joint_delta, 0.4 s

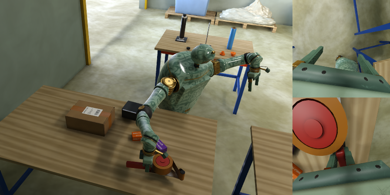R joints 92 70 -46 48 117 -135 -23, 506 -682 71, -2 0 -100, 71 -70 -2, 22. L joints 130 74 -77 127 153 -135 114, 456 331 192, 21 3 -98, 16 -99 0, 110. Torso joints 122. Base. Camera 1187 -1295 1149, -63 53 -57, 62 78 5

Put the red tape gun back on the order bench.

R516481506456465508462479 L499501500500500500500500 B500500500
